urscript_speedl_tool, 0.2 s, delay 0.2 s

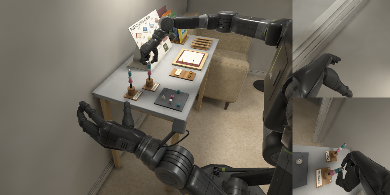R 7 516 902, 1 100 0, -90 1 -44, 8, tips 18 31 107, 18 64 108, 6 44 74, -10 40 66, -22 40 59. L -109 326 361, -41 -5 91, 86 32 40, 96, tips 15 12 123, 21 -106 124, 4 -106 125, -13 -107 122, -28 -104 102. Base. Camera 662, -1 64 77, 100 2 0

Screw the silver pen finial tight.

speedl(in_tool([0.000, 0.002, 0.001, 0.00, 0.00, -0.66]), a=5) # right
rq_move(254) # right
set_thumb([0.000, 0.012, -0.002]) # right
set_index([0.003, -0.017, 0.000]) # right
set_middle([0.000, 0.000, 0.000]) # right
set_ring([0.000, 0.000, 0.000]) # right
set_little([0.000, 0.000, 0.000]) # right
speedl(in_tool([-0.004, -0.004, 0.002, 0.00, 0.00, 0.00]), a=5) # left
rq_move(0) # left
set_thumb([0.000, 0.000, 0.000]) # left
set_index([0.000, 0.000, 0.000]) # left
set_middle([0.000, 0.000, 0.000]) # left
set_ring([0.000, 0.000, 0.000]) # left
set_little([0.000, 0.000, 0.000]) # left
set_base([0.000, 0.000, 0.00])
